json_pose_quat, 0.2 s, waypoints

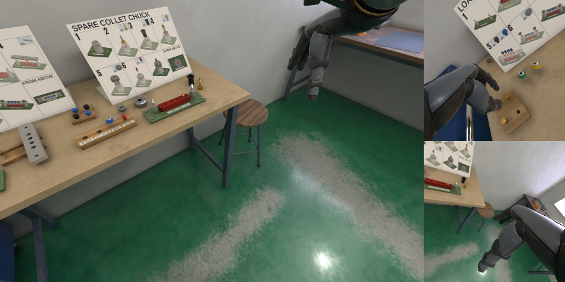R 498 -160 270, 0 0 -100, 100 0 0, 96, tips 17 -13 122, 29 106 123, 6 107 125, -18 107 121. L 314 864 90, 1 0 -100, -76 -65 -1, 11, tips 16 -27 124, 25 -65 125, 6 -44 74, -13 -40 67. Base. Camera 130 6 455, 69 5 -73, 7 -100 0
{"right": {"position": [0.498, -0.160, 0.270], "rotation": [0.000, -0.707, -0.707, 0.000], "gripper": 0.096, "thumb": [0.017, -0.013, 0.122], "index": [0.029, 0.106, 0.123], "middle": [0.006, 0.107, 0.125], "ring": [-0.018, 0.107, 0.121]}, "left": {"position": [0.314, 0.864, 0.090], "rotation": [0.004, -0.909, 0.416, -0.003], "gripper": 0.011, "thumb": [0.016, -0.027, 0.124], "index": [0.025, -0.065, 0.125], "middle": [0.006, -0.044, 0.074], "ring": [-0.013, -0.040, 0.067]}, "base": [0.000, 0.000, 0.000]}

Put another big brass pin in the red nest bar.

{"left": {"position": [0.312, 0.867, 0.073], "rotation": [0.008, -0.911, 0.413, -0.001], "thumb": [0.016, -0.028, 0.124]}, "base": [0.000, 0.000, -0.001]}
